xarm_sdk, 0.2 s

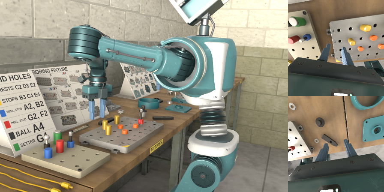R 331 -340 167, 0 0 -100, 0 -100 0, 50. L 364 214 120, 0 -1 -100, -35 -94 1, 36. Base. Camera -266 1133 431, 42 -89 -20, -90 -44 6
right.set_servo_cartesian([330.9, -339.7, 166.8, 179.9, 0.2, -0.1])
right.set_gripper_position(385)
left.set_servo_cartesian([364.3, 213.8, 119.6, 179.6, 0.0, -20.5])
left.set_gripper_position(281)
base.move(0.0, 0.0, 0.0)

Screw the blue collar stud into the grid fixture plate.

right.set_servo_cartesian([330.9, -339.6, 166.5, 179.8, 0.2, -0.1])
left.set_servo_cartesian([379.7, 280.5, 118.6, 180.4, 0.0, -2.0])
